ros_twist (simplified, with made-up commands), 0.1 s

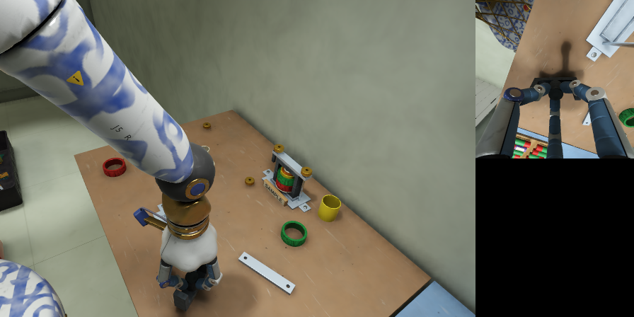R 430 60 919, -1 0 -100, 97 23 -1, 18, tips 0 -16 146, 16 8 145, -14 8 146. Base. Camera 376 -224 1430, 31 71 -64, 93 -36 6

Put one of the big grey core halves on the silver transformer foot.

twist: {linear: {x: 0.003, y: 0.097, z: 0.188}, angular: {x: 0.00, y: -0.01, z: 0.69}}
gripper: {position: 0.003}
thumb: {thumb_x: 0.000, thumb_y: 0.000, thumb_z: 0.000}
index: {index_x: 0.000, index_y: 0.000, index_z: 0.000}
middle: {middle_x: 0.000, middle_y: 0.000, middle_z: 0.000}
cmd_vel: {linear: {x: 0.000, y: 0.000}, angular: {z: 0.00}}
